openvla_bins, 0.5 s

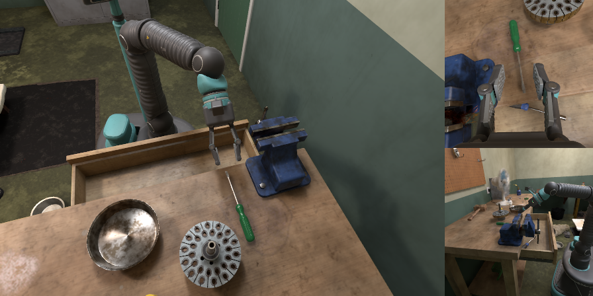R 13 23 575, 20 98 10, -98 20 -3, 40. Camera 1480, 7 -55 -83

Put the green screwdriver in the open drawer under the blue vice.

139 155 121 140 116 132 107
